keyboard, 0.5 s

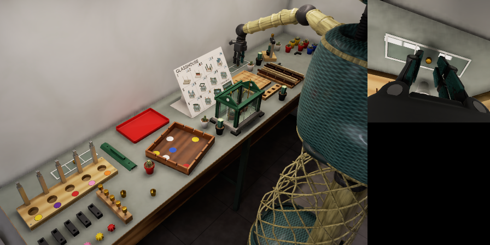R 397 1086 2105, 0 100 0, 69 0 72, 35. Base. Camera 1134, 0 62 79, 100 0 0

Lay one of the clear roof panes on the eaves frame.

> f20 s1
